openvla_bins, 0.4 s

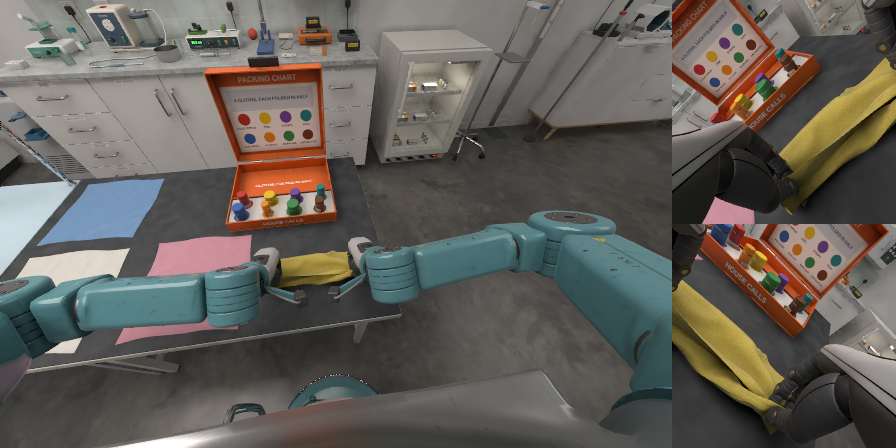R 50 110 538, 0 61 79, -14 -78 61, 0, tips 17 41 123, 24 54 125, 4 55 125. L -138 131 523, 0 62 79, 14 78 -61, 0, tips 17 -48 122, 19 -59 127, 4 -49 123. Base. Head -8 52. Camera 525, 0 -62 -79

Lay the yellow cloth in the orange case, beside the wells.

128 128 128 128 128 128 82 125 95 138 129 155 135 128 147 131 128 128 128 128 128 128 85 125 164 138 129 101 134 127 108 132 128 128 128 128 128
